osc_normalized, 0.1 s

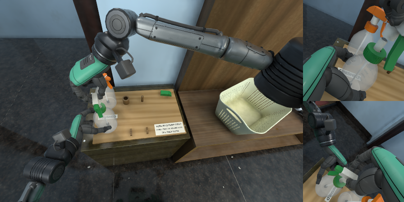R 553 90 656, 1 1 -100, -16 99 1, 10, tips 15 34 124, 23 59 125, 6 60 125, -10 43 56, -22 42 51. L 552 97 510, 39 -76 -53, -89 -46 2, 69, tips 15 -5 124, 24 -90 125, 7 -89 125, -10 -43 55, -22 -42 51. Base. Head -10 25. Camera 307 -16 975, 55 -16 -82, -15 -98 9

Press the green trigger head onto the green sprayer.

[-0.002, -0.001, -0.007, 0.000, 0.000, 0.000, 1.00, 0.000, 0.000, 0.000, 0.000, 0.000, 0.000, 0.000, 0.000, 0.000, 0.000, 0.000, 0.000, 0.000, 0.000, 0.000, 0.000, 0.000, 0.000, 0.000, 0.000, 0.000, -0.14, 0.000, 0.000, 0.000, 0.000, 0.000, 0.000, 0.000, 0.000, 0.000, 0.000, 0.000, 0.000, 0.000, 0.000, 0.000, 0.000, 0.000, 0.000, 0.000, 0.000]
